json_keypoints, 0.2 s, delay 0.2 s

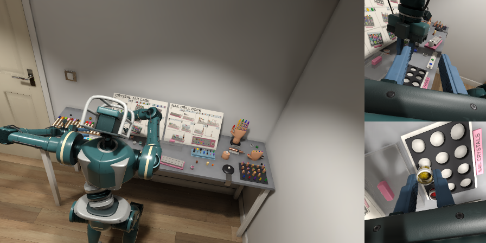R 421 77 77, 0 0 -100, -100 10 0, 25. L 329 242 187, 26 -97 0, -97 -26 1, 44. Base. Camera -845 -323 1369, 78 -2 -63, 10 -98 16
{"right": {"points": [420.7, 77.7, 197.0, 443.1, 75.3, 77.0, 398.8, 79.5, 76.9]}, "left": {"points": [297.8, 357.7, 187.1, 298.0, 233.6, 187.4, 359.3, 249.9, 186.5]}, "base": [0.0, 0.0, 0.000]}

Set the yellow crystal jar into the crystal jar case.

{"right": {"points": [421.5, 78.1, 178.9, 431.7, 77.7, 58.9, 411.3, 77.6, 58.9]}, "left": {"points": [298.0, 357.7, 187.3, 298.1, 233.6, 187.7, 359.5, 249.9, 186.9]}, "base": [0.1, 0.2, 0.000]}
